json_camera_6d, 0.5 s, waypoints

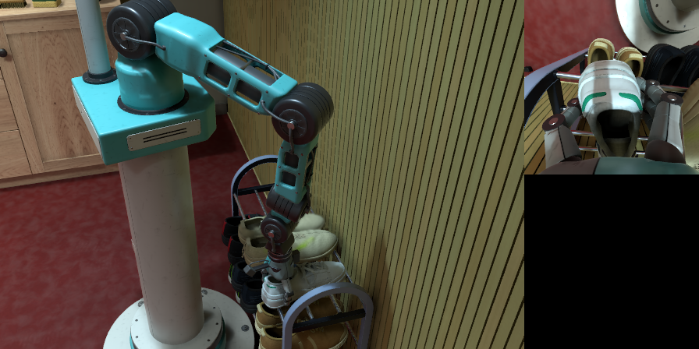R 44 299 1389, 1 82 57, -45 -51 74, 60, tips 0 -40 122, 19 34 123, 0 35 123, -19 35 123. Camera 1471, 0 -82 -57
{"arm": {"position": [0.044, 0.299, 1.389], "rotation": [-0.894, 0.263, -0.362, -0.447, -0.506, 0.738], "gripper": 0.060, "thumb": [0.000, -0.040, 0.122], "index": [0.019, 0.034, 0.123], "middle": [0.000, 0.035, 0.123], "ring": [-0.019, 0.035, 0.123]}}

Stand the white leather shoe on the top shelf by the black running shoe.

{"arm": {"position": [0.044, 0.249, 1.354], "rotation": [-0.891, 0.324, -0.319, -0.448, -0.506, 0.737], "gripper": 0.042, "thumb": [0.000, -0.011, 0.116], "index": [0.019, 0.017, 0.120], "middle": [0.000, 0.018, 0.120], "ring": [-0.019, 0.018, 0.120]}}
